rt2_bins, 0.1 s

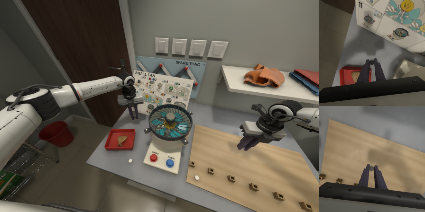R 474 -346 81, 1 0 -100, 0 -100 0, 17. L 566 248 83, 0 0 -100, 41 -91 0, 17. Base. Head 10 42. Camera 152 15 586, 73 13 -67, 18 -98 0

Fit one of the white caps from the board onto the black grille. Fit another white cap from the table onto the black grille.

0 125 144 138 127 127 136 255 132 116 141 128 127 132 254 128 128 128 128 128
